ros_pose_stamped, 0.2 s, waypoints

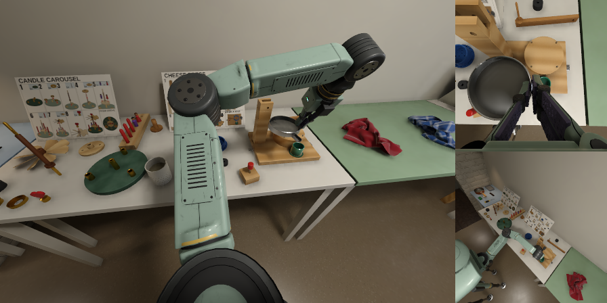R 688 -322 197, 42 2 -91, 2 -100 -1, 3. Base. Head -6 43. Camera 238 -8 500, 72 -7 -69, -10 -99 0
pose: {position: {x: 0.6884, y: -0.3224, z: 0.1974}, orientation: {x: -0.977, y: -0.009, z: -0.214, w: 0.006}}
gripper: {position: 0.0034}
base: {forward: 0.0000, left: 0.0000, turn_left: 0.000}
head: {pan: -0.101, tilt: 0.757}

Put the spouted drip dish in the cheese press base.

pose: {position: {x: 0.7070, y: -0.3759, z: 0.1828}, orientation: {x: -0.975, y: 0.043, z: -0.216, w: -0.010}}
gripper: {position: 0.0002}
base: {forward: 0.0000, left: 0.0001, turn_left: 0.000}
